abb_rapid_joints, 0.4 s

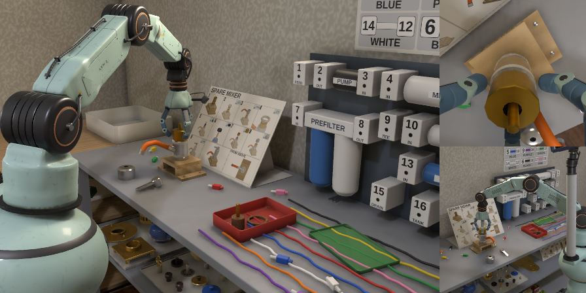R joints -30 48 61 -4 64 -169, 546 319 145, 0 0 -100, -94 -34 0, 60, tips 0 -38 147, 33 19 147, -33 19 147. Torso joints 270. Base. Camera -345 -907 547, 63 72 -29, 75 -66 -1
MoveAbsJ [-29.7,48.3,61.0,-4.5,63.8,-168.7], vmax, fine, tool0;
g_MoveTo 59.6;
Set_thumb [0.0,-37.6,146.6];
Set_index [32.6,19.2,146.8];
Set_middle [-33.1,18.7,146.9];
Set_torso [269.6];
Set_base [0.0,0.0,0.0];

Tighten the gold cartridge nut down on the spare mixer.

MoveAbsJ [-29.5,48.1,61.3,-4.0,63.3,-166.0], vmax, fine, tool0;
g_MoveTo 38.5;
Set_thumb [0.0,-29.6,144.6];
Set_index [22.6,13.2,143.8];
Set_middle [-23.1,12.7,143.9];
Set_base [0.1,0.0,0.0];
